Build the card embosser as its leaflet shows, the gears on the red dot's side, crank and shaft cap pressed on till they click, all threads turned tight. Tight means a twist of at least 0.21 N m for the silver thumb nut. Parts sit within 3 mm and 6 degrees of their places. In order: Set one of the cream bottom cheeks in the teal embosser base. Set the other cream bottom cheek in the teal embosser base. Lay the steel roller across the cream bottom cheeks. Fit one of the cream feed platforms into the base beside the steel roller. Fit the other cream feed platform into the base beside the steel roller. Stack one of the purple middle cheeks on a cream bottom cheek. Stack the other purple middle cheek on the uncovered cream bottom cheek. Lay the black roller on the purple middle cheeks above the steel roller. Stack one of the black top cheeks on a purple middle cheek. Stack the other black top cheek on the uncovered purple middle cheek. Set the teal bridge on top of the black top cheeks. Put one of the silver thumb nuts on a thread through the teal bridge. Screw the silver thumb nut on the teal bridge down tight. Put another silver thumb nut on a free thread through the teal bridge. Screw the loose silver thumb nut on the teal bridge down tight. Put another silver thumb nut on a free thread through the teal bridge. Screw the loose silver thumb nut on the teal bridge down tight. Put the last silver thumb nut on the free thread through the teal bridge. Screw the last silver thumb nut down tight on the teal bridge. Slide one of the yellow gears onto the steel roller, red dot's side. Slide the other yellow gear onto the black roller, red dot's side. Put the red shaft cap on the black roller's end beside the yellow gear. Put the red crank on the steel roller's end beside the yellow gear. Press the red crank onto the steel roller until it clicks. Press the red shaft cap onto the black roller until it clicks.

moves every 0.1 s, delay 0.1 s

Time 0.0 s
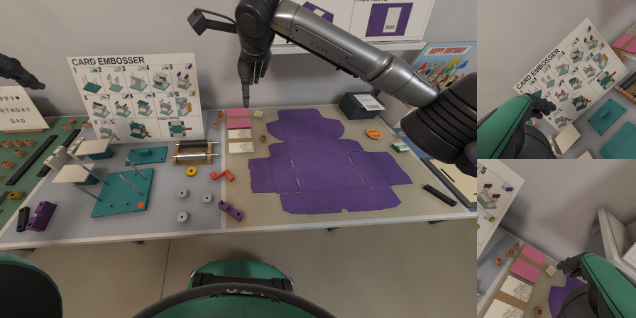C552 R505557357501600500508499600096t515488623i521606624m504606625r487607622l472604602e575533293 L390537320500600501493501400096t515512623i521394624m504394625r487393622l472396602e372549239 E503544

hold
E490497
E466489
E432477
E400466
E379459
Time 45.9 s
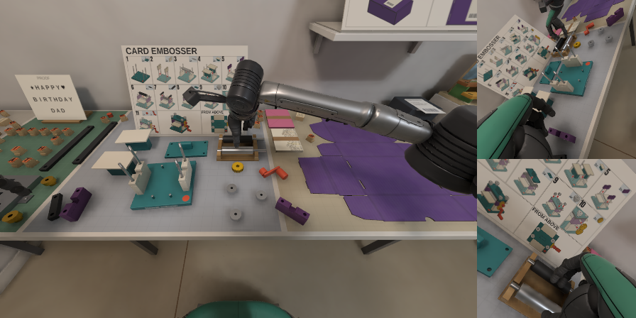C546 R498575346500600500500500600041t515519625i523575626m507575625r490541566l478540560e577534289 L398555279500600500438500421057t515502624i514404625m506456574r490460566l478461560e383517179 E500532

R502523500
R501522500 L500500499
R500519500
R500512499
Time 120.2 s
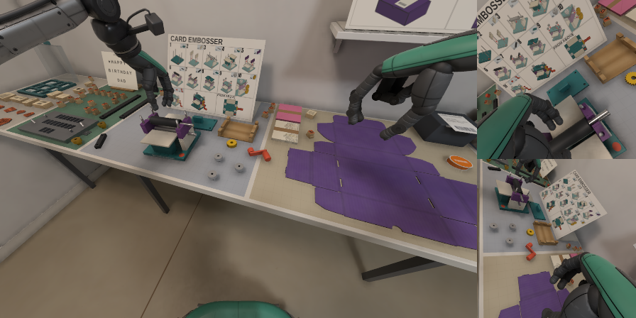C546 R555535307500600500453500588036t515521624i524572625m506572625r490541566l479539560e624523235 L442552361494597475477475406036t515479624i524428625m506428625r490460566l478461560e398520279 E500532

hold
Lt500503501i500495502m500504498
Lt500513502i498484503m499517487
Lt500525500i495474500m499526469
Lt500528498i494474497m500523460
Lt500521497i493483496m501512467
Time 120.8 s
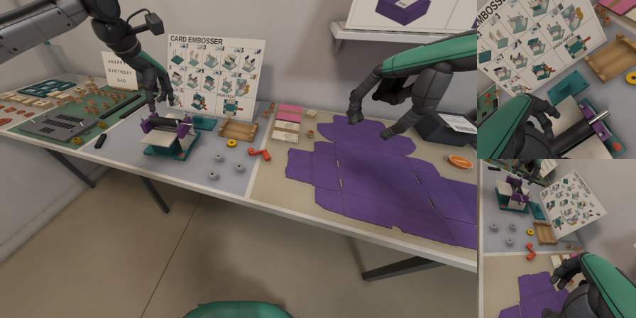C546 R555535307500600500453500588036t515521624i524572625m506572625r490541566l479539560e624523235 L442552361494597475477475406053t515496626i520407627m505451603r490460566l478461560e398520279 E500532

hold
Li498498499m500501493
Lm500499495
L498499500t500498501i500502501
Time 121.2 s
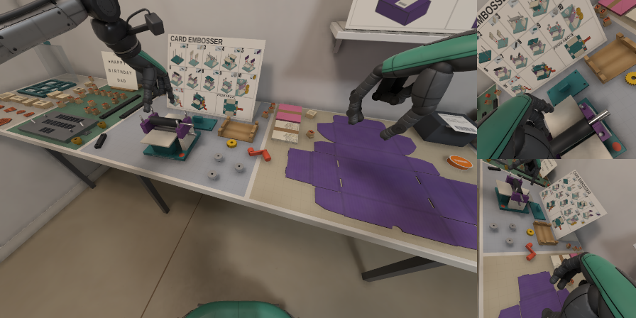C546 R555535307500600500453500588036t515521624i524572625m506572625r490541566l479539560e624523235 L442552361494597475477475406071t515512623i515395624m506457578r490460566l478461560e398520279 E500532

L488497503502498500500t500496501i500503501e495496495
L475495506504495500500t500495501i500503501
L461496507505492500500t500494502i500506502l501500499
L452501506506491500500t500484503i500516503m500500497r500499498l501500498
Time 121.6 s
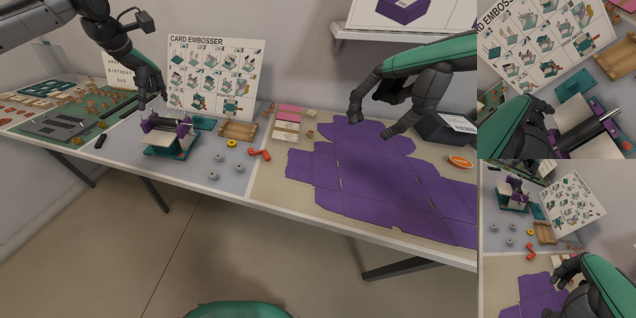C546 R555535307500600500453500588036t515521624i524572625m506572625r490541566l479539560e624523235 L435551363495598479481478404065t515508624i515399625m506456574r490460566l478461560e396519277 E500532

L449508504506490500500t500496501i500503501m500500499r500499500l501500500
L449513502505490500500t500486502i500513502m500500498r500500498l500500499
L451518500505490500500t500508498i500491498m500500502r500500501l500500501
L452521499505491500500i500492498e482507479
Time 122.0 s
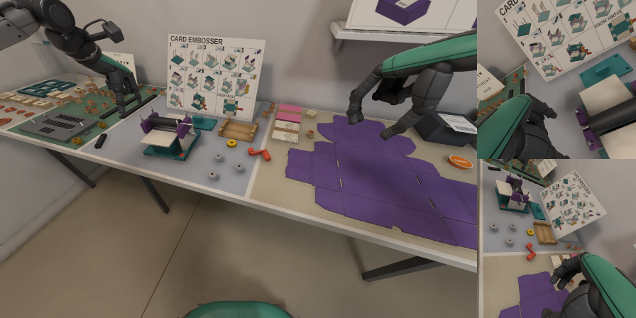C546 R555535307500600500453500588036t515521624i524572625m506572625r490541566l479539560e624523235 L414555365498599486495486401047t515495627i515411628m506456572r490460565l479461559e389522271 E500532

L453524498505491500500
L453524498505491500500
L453526498504491501500
L454526498504491501500
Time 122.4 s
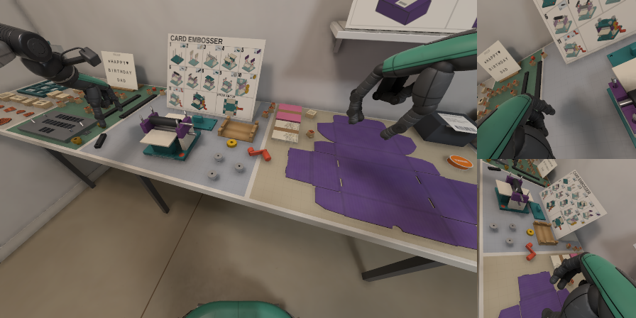C546 R555535307500600500453500588036t515521624i524572625m506572625r490541566l479539560e624523235 L395565365500600492507492401063t515506624i515400626m506456574r490460566l479461560e382525263 E500532

L455526498504491500500
L458524498505491500500
L465520499504493500500
L474515499503495500500
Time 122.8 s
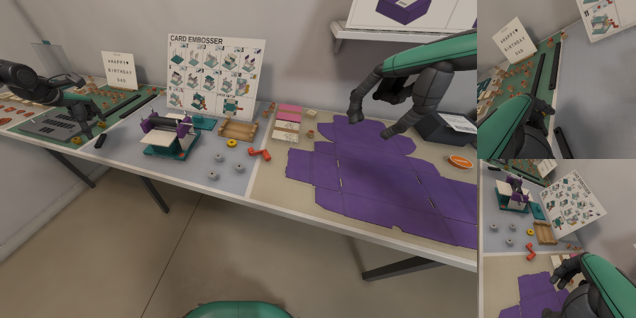C546 R555535307500600500453500588036t515521624i524572625m506572625r490541566l479539560e624523235 L379574365500600497518497402064t515507624i515400625m506456574r490459566l479461560e378530258 E500532

L486508500
L495502500501499501500
hold
hold
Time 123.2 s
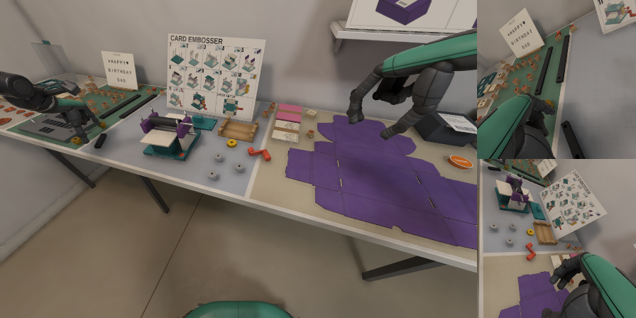C546 R555535307500600500453500588036t515521624i524572625m506572625r490541566l479539560e624523235 L372579365500600500523500403064t515507624i515400625m506456574r490459566l479461560e378531257 E500532

hold
hold
L500509500
L501517501e501501502
L501522501
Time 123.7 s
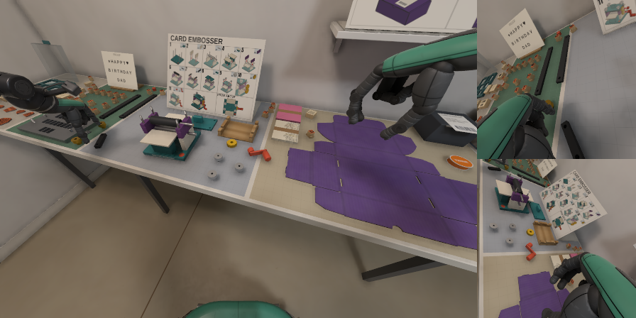C546 R555535307500600500453500588036t515521624i524572625m506572625r490541566l479539560e624523235 L372580365500600500523500403064t515507624i515400625m506456574r490459566l479461560e378531257 E500532

L500518501
L500516500
L500511500
L501506500
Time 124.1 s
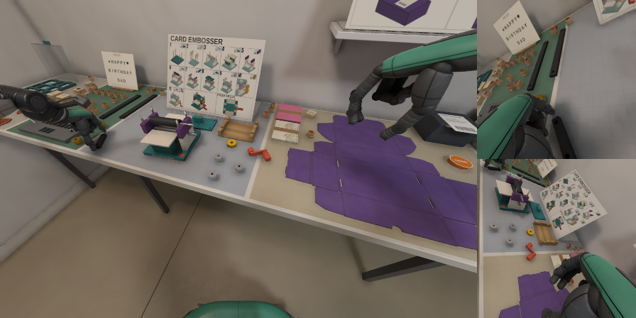C546 R555535307500600500453500588036t515521624i524572625m506572625r490541566l479539560e624523235 L372587366500600500523500403064t515507624i515400625m506456574r490459566l479461560e378533257 E500532

hold
L500500499
hold
L500501500
L500502500
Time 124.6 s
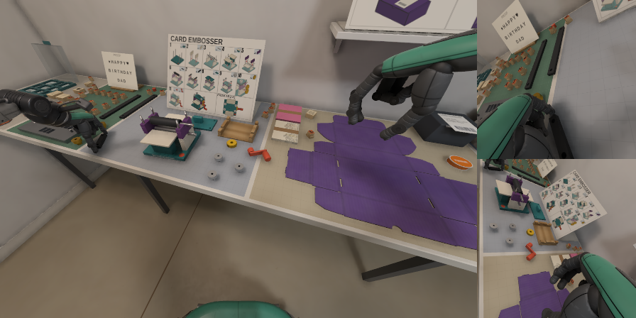C546 R555535307500600500453500588036t515521624i524572625m506572625r490541566l479539560e624523235 L372589366500600500523500403064t515507624i515400625m506456574r490459566l479461560e378533257 E500532

L500504500
L500505500
L500500500
hold
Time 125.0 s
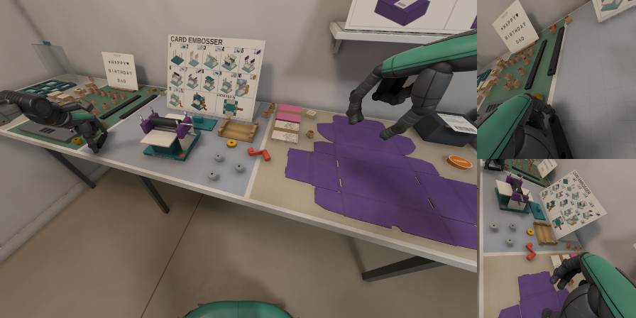C546 R555535307500600500453500588036t515521624i524572625m506572625r490541566l479539560e624524235 L372590366500600501523501403064t515507624i515400625m506456574r490459566l479461560e378534258 E500532

hold
hold
hold
hold
L500499500499500499500t500494500i500505500
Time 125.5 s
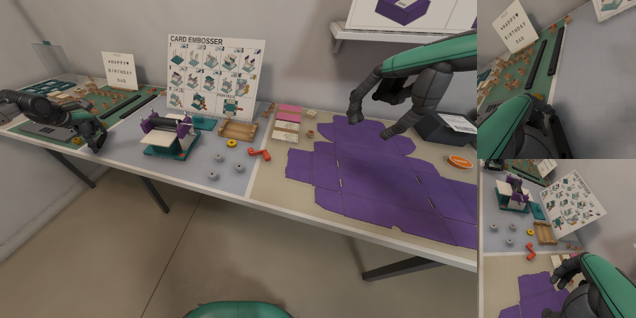C546 R555535307500600500453500588036t515521624i524572625m506572625r490541566l479539560e624523235 L372589366500600500523500403064t515507624i515400625m506456574r490459566l479461560e378533257 E500532

L500498499
Lt500494500i500505500
Lt500495500i500505500
Lt500494500i500506500
Lt500494500i500506500
